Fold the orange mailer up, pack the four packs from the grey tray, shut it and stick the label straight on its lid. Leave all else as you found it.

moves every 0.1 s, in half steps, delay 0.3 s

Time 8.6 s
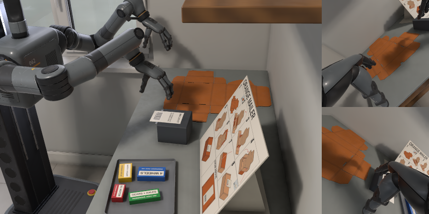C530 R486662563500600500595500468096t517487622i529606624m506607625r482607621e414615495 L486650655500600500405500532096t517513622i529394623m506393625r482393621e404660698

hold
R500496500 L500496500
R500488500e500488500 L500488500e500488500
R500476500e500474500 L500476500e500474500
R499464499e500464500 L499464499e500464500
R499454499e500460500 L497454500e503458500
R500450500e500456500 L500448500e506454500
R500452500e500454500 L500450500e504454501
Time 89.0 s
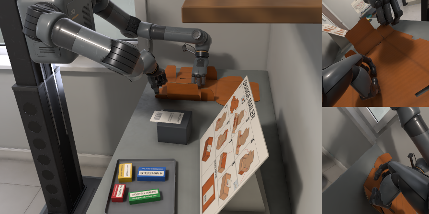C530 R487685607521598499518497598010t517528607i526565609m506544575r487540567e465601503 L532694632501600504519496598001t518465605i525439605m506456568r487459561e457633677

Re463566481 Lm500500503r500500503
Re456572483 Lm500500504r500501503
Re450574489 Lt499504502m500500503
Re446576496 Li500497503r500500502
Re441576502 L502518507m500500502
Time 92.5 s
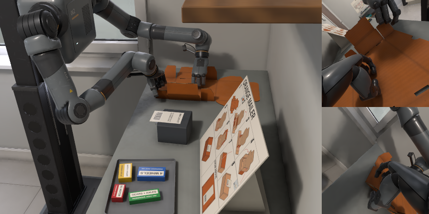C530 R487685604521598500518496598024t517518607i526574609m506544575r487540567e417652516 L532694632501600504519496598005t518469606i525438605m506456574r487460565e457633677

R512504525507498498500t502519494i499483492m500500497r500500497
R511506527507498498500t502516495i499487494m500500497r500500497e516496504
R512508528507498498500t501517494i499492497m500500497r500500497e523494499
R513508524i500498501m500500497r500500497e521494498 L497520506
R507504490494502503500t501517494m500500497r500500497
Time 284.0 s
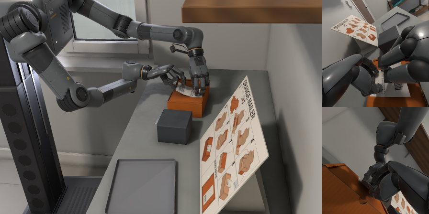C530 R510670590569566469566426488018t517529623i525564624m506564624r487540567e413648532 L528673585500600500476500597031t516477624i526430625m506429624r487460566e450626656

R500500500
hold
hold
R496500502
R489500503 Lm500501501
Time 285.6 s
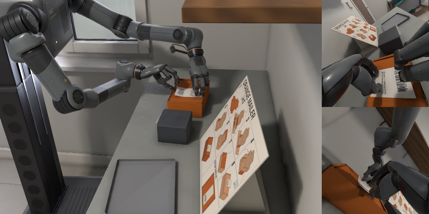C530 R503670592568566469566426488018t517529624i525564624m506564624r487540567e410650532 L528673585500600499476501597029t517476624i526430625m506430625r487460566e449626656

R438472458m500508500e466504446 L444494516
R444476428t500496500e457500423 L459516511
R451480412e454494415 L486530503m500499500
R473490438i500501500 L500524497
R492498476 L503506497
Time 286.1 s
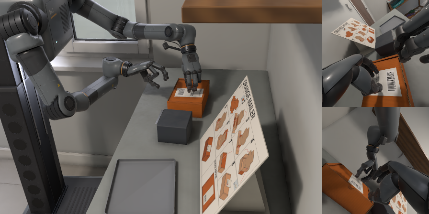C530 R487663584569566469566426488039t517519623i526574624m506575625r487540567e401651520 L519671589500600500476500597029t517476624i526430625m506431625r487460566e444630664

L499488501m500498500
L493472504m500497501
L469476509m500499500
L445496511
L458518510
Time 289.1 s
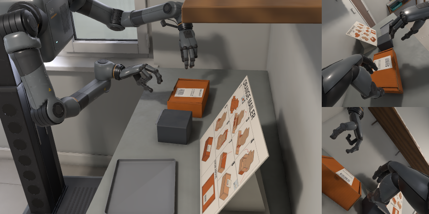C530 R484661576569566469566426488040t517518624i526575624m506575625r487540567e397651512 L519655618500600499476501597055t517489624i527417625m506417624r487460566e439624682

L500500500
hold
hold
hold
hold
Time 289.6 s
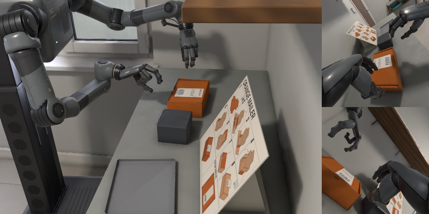C530 R484661576568566469566426488040t517518624i526575624m506575625r487540567e397651512 L519655618500600500476500597055t517489624i527417625m506417624r487460566e439624682

hold
hold
hold
hold
hold
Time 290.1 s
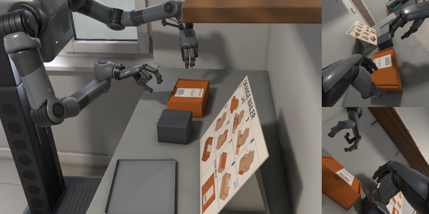C530 R484661576568566469566426488040t517518624i526575624m506575625r487540567e397651512 L519655618500600500476500597055t517489624i527417625m506417624r487460566e439624682

hold
hold
hold
hold
hold
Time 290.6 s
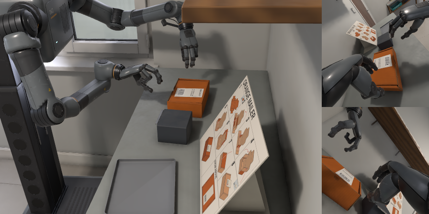C530 R484661576568566469566426488040t517518624i526575624m506575625r487540567e397651512 L519655618500600500476500597055t517489624i527417625m506417624r487460566e439624682

done
